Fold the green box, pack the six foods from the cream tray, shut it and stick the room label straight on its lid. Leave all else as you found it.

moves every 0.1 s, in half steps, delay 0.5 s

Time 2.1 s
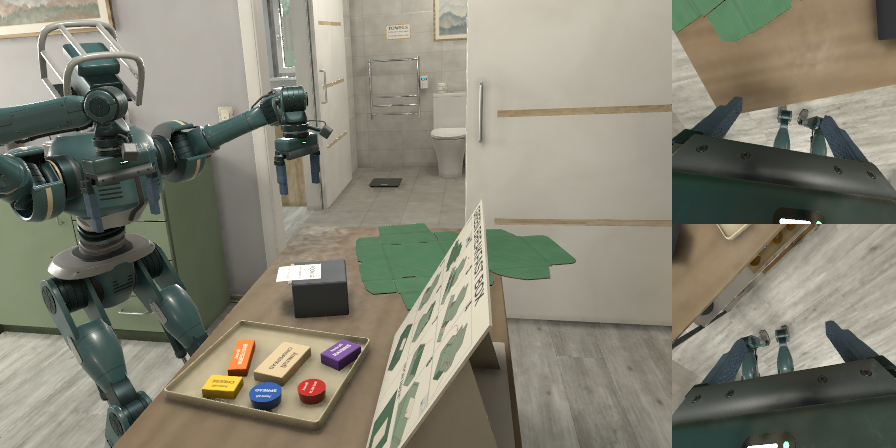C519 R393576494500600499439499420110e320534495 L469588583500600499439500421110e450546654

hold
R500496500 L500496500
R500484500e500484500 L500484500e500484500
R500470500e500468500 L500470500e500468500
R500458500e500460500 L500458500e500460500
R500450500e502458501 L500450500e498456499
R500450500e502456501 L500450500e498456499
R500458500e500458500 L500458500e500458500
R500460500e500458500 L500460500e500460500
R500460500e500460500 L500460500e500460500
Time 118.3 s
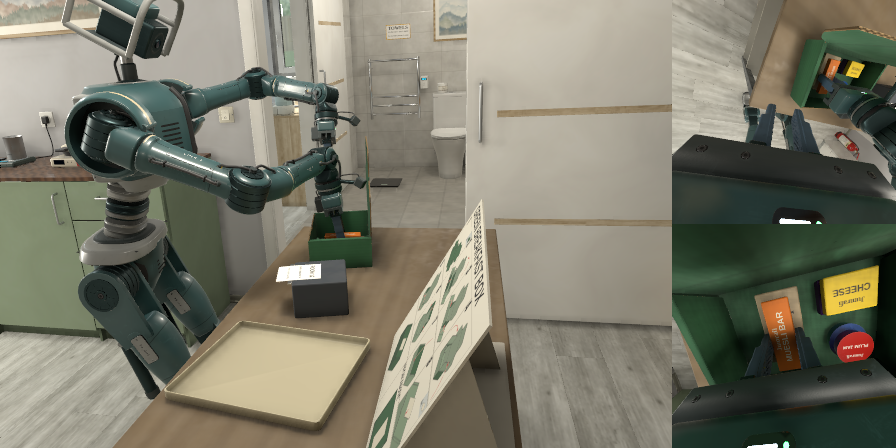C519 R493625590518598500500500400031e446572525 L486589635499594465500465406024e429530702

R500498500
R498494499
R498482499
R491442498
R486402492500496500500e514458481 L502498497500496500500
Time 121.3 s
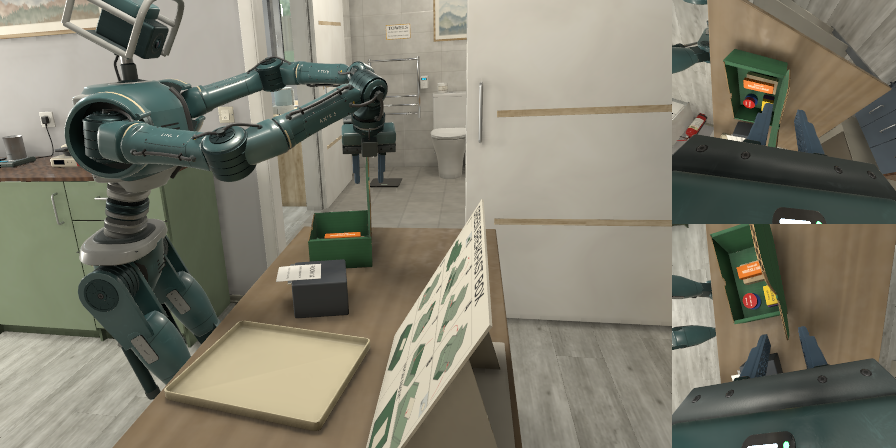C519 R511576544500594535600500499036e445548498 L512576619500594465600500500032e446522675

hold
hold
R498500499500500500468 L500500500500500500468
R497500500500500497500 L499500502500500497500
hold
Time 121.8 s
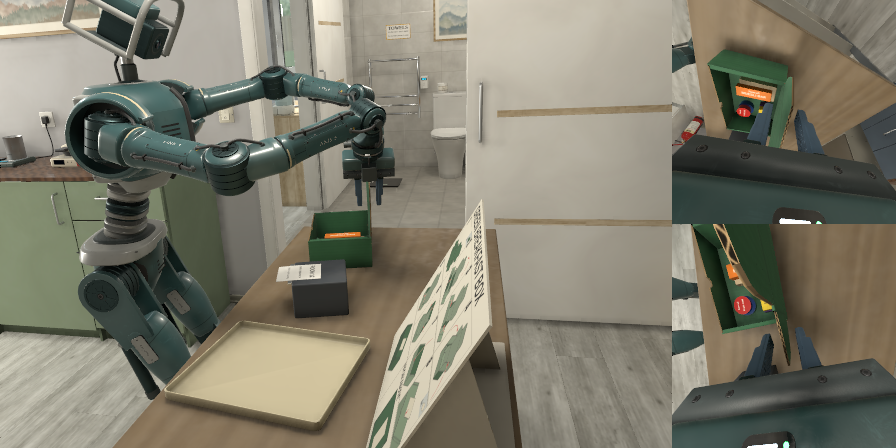C519 R511590549501594534600499499032e444555498 L512590614501594466600498500032e448528673

L499498502500500500500
hold
hold
hold
R492500501502534501500 L492500497500468500500
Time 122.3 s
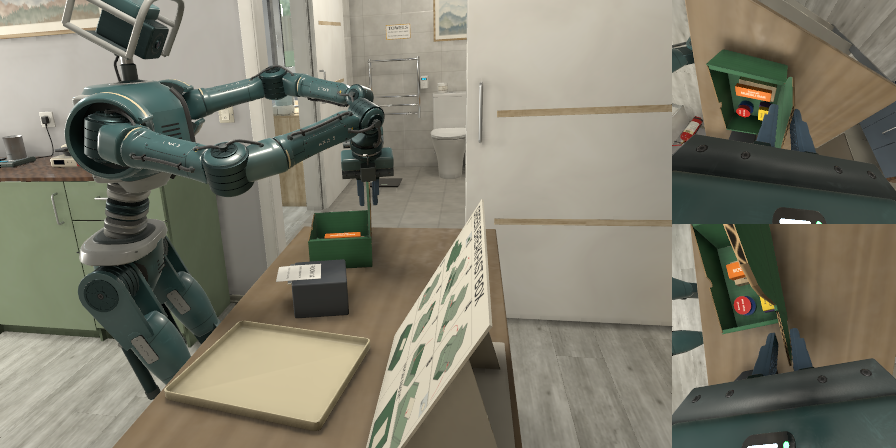C519 R510590549502594534600498500014e444555498 L511590614503594465600497500013e448528674

R483500503502566501500 L485500497498434499500
R481502506500576500500 L479500495500424497500e477450525
R481502509500576500500 L479500492498424496500e480442507
R480504510501576498500 L480502490498424496500e483440493
R479504512502576497500 L479502487496424495500e486436475
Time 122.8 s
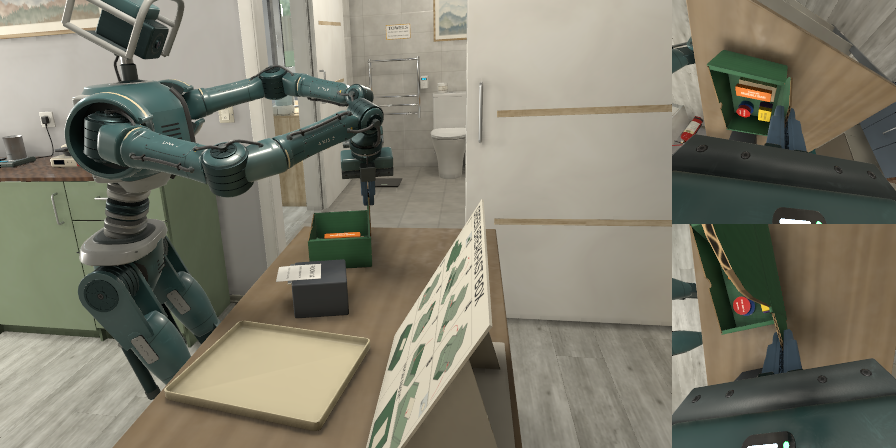C519 R510590549504594534600498496002e444555497 L511590615503594465600498503002e448528674

R481504513504576495500 L481502486496424492500
R482506514505574494500 L483504485496426492500
R485506514506570492500 L485506487494430491500e497456443
R484508515508566489500 L484506488494434488500e506488465
R482510514509560484500 L481510489490440483500e516520485
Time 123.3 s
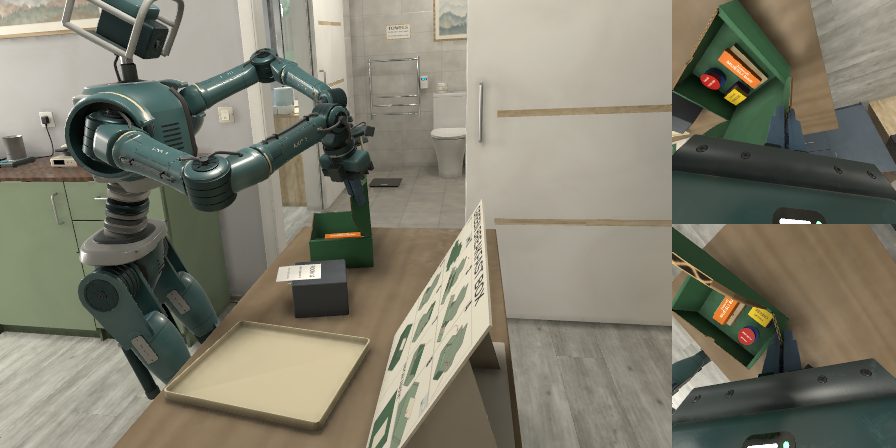C519 R505590551529592525572496431002e437559488 L506590612528592474573496568002e442516679

R479514512509554477500 L479514487489444477500e524540495
R475520507508542469500 L474520491491458468500e527554500
R472526502506524462500 L470526498494476461500e525556503
R470530498502508457500 L469530502496490458500
R471534496499502454500 L470536503500498456500
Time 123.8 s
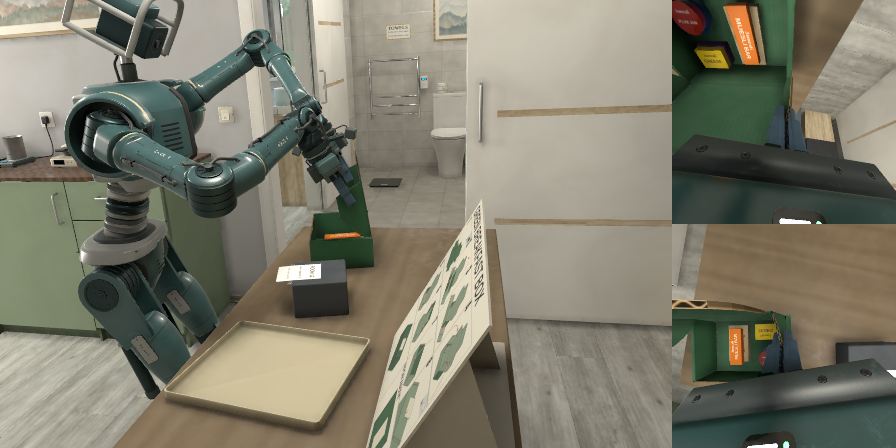C519 R500591556552585503509499400002e437564490 L500591608552585496510499599002e442504666

R474538495496498455500 L472538504503502455500
R476538495493496455500 L475540507503504455500
R482530497495498466500 L482532504504502468500e518554461
L490516503501500488500e507520478
R500504497498500499500
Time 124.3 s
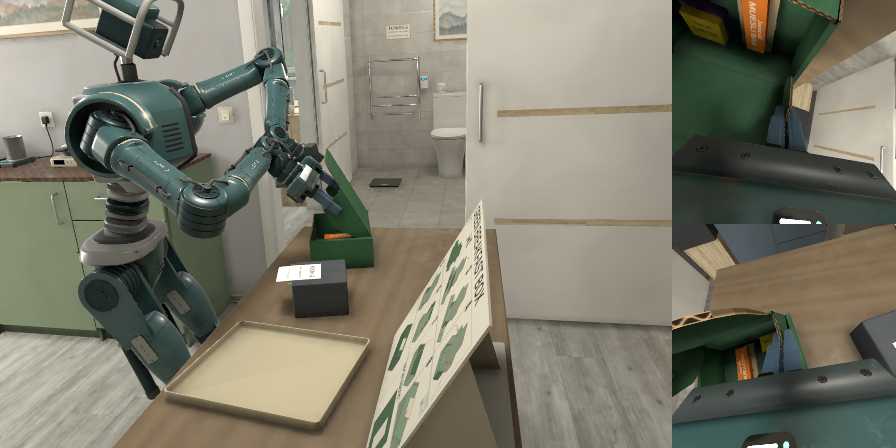C519 R492596557578562496490506401002e432572488 L493596606578562503492506599002e447515665

hold
hold
L498506503500500503524
hold
R501502498500502503500
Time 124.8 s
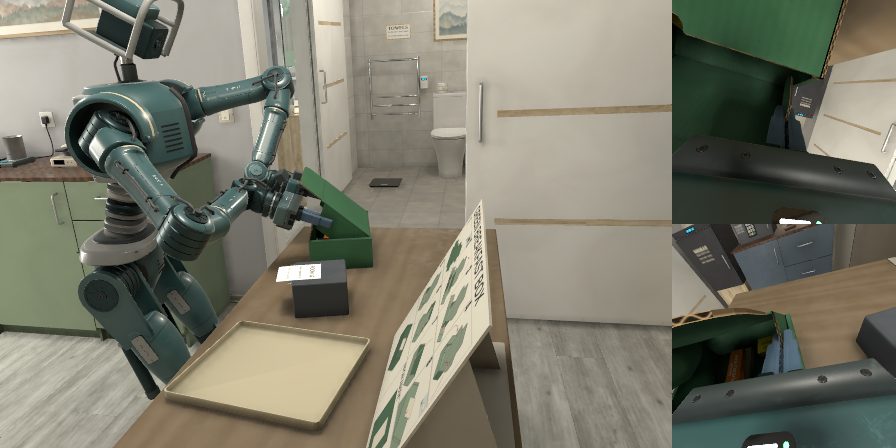C519 R488603557593536497495506400002e423581485 L489603607593536502496506600002e452529655

hold
L502500501
hold
hold
L480492500500500503500
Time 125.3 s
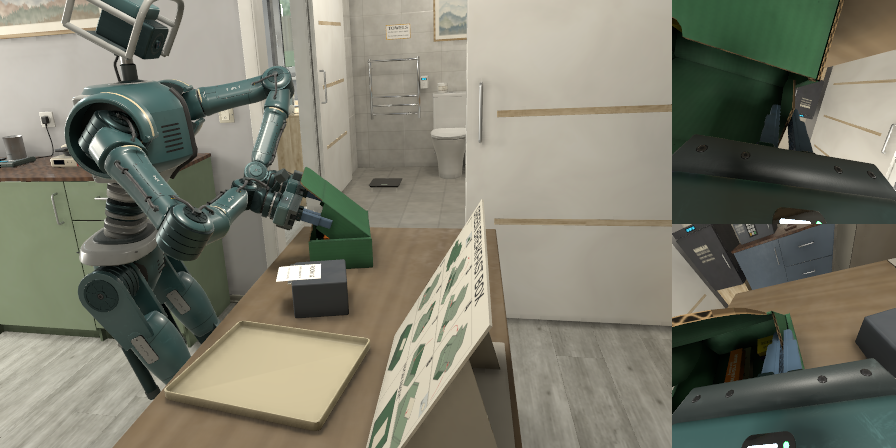C519 R488603557593536497495505400002e423581484 L488603607593537501496506600017e452529655

L448482504502500507500
L446490523507500528500
L469510549512502558500
L490514572507506572500
L501504587495512571500e417452660
L503490567479518559500e407488657
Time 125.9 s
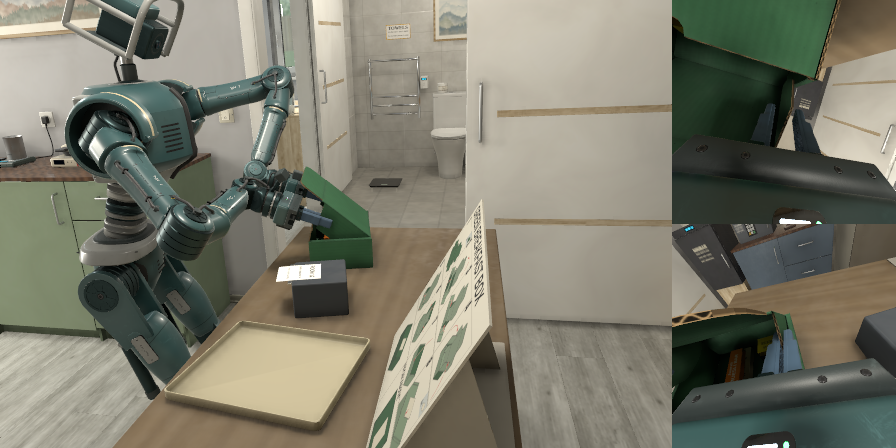C519 R488603557593537497495505400002e423581485 L487603607593538501496506600026e452528656

L502480531466524542500e415504619
L501474508461526533500e431510581
L501472498459526529500e444532566
L502472491457526528500e457562558
L498472489454524528500e468580546
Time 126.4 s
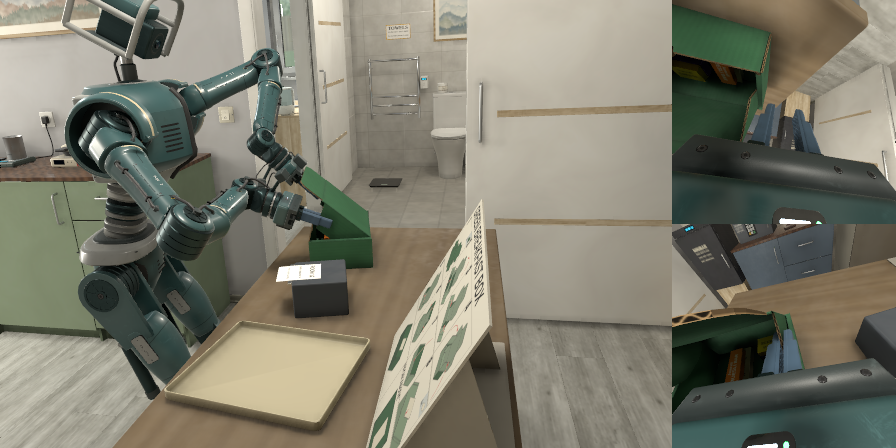C519 R488603557593537497495505400002e423580485 L479603622563577500500500600026e440515682

L495472486451522533500e481592533
L493472482444520546500e501594513
L490474480440516555500
L489476477440512558500
L491478476442506562500
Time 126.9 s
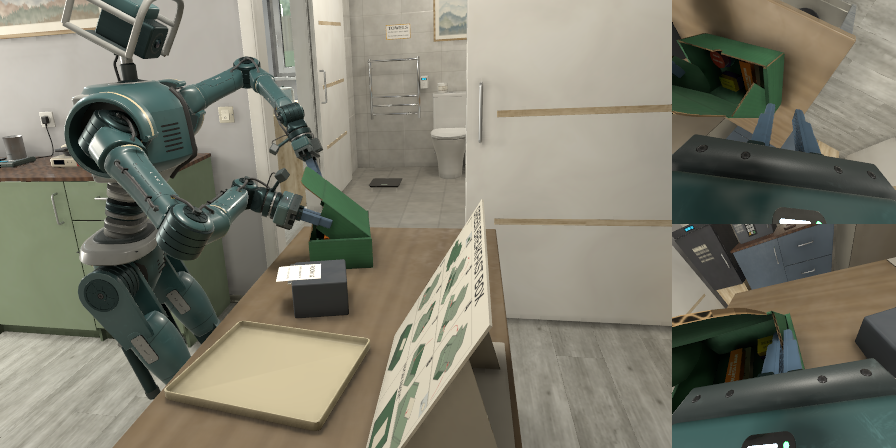C519 R488603557593537497495505400002e423580485 L480596626531585458517538591026e422523706

L492482474443502567500
L493484475446502570500
L495484479450502565500
L498486476456502557500
L499488464463500550500
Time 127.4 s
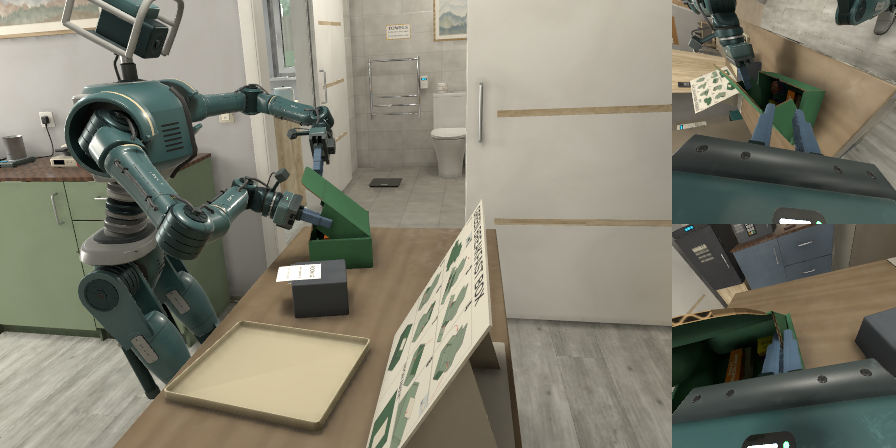C519 R488603557593537497495505400002e423580485 L478588622489555417501583555026e423544709

L499492450472500539500
L499496440485500521500e520522470
L499498440
L500500463
L498502489500500500500
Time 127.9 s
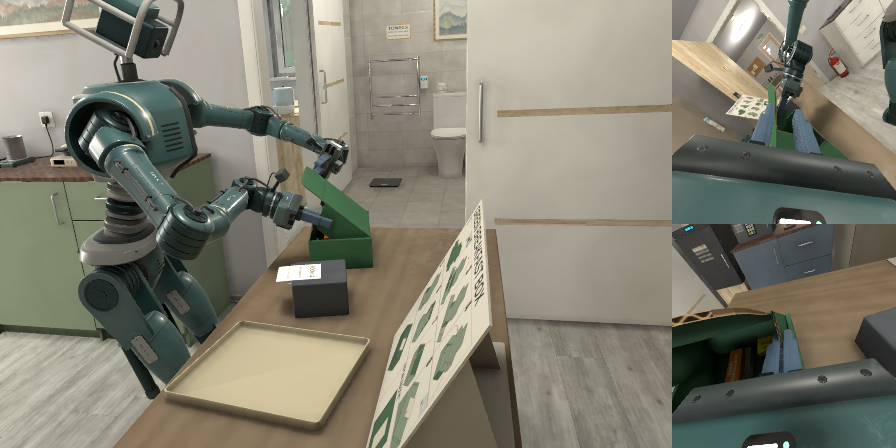C519 R488603557593537497495505400002e423580485 L477584616471496404448585512026e429561700

hold
L500500500
L501500498500500500474
hold
L502500501
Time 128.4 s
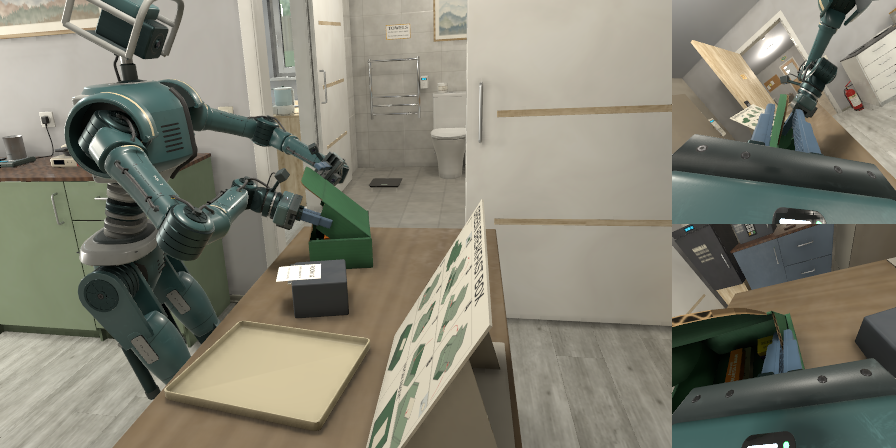C519 R488603557593537497495505400002e423581485 L477582603474478406433574501026e433567693

hold
hold
hold
hold
hold
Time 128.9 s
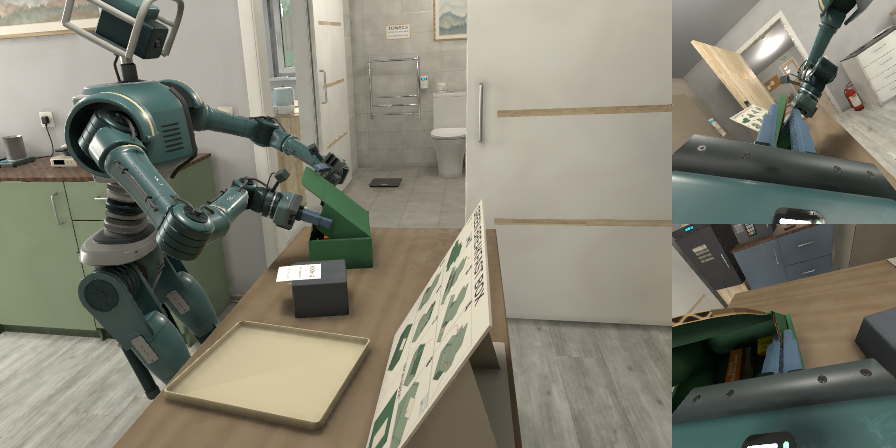C519 R488603557593537497495505400002e423580485 L476582602474477406433574501014e433567693

R500502500499500502540
R500502500499500502540
R502502501502500501540
R502500501502500501540
R500498500500500500540
R500498500
hold
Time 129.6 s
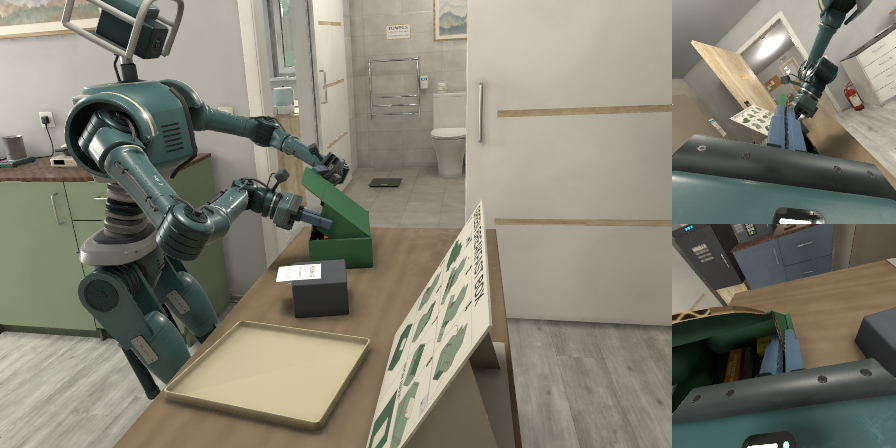C519 R488603556593537497495505400010e423581485 L477582602474477406433574501002e433567693

hold
hold
hold
R492496501
R460484500e496498495
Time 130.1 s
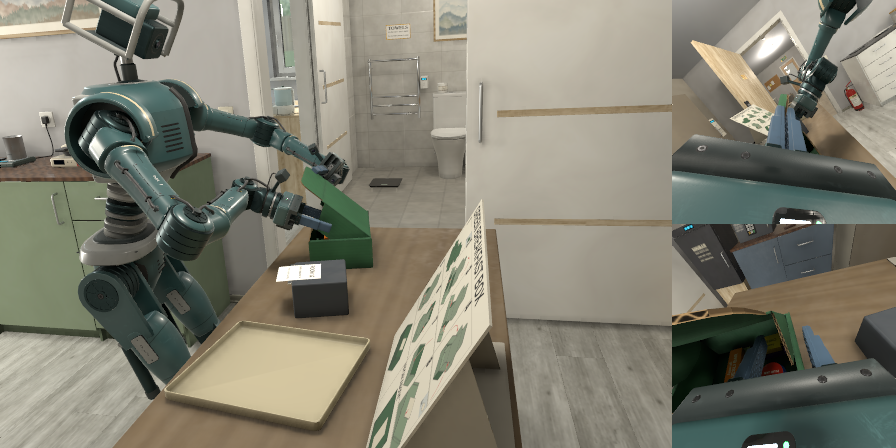C519 R488603557593537497495505400055e423581485 L477582602474477406433574501002e433567693

R435474490500500497500e485496484
R453480453499500494500e463480453
R483492418498498496500e441454425 L500502500501500498500
R505494415494490505500 L496506499501500488500
R515486432488480516500 L493512500501500476500
